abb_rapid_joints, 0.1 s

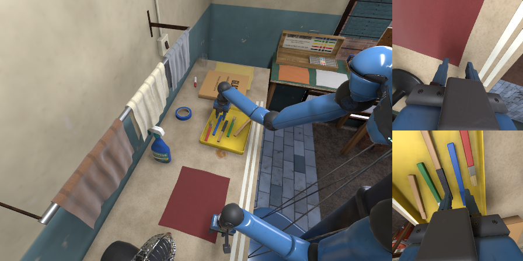R joints 31 32 69 0 -101 -111, 548 -493 917, 1 0 -100, 99 -17 1, 33. L joints -8 -3 115 -1 -102 -80, 438 173 900, 16 0 -99, -99 -5 -16, 43. Torso joints 736. Base. Camera 449 448 1845, 18 -64 -75, -97 -26 -1
T_ROB_R: MoveAbsJ [30.8,32.2,69.3,0.4,-101.2,-110.9], vmax, fine, tool0;
T_ROB_R: g_MoveTo 33.5;
T_ROB_L: MoveAbsJ [-7.6,-3.4,115.3,-1.2,-102.5,-79.9], vmax, fine, tool0;
T_ROB_L: g_MoveTo 43.1;
Set_torso [736.0];
Set_base [0.0,0.0,0.0];

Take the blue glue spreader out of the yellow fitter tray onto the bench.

T_ROB_R: MoveAbsJ [29.4,33.3,66.6,0.2,-100.1,-112.6], vmax, fine, tool0;
T_ROB_L: MoveAbsJ [-6.0,-4.0,115.5,-0.9,-101.5,-84.5], vmax, fine, tool0;
T_ROB_L: g_MoveTo 40.1;
Set_base [0.2,-0.1,0.0];
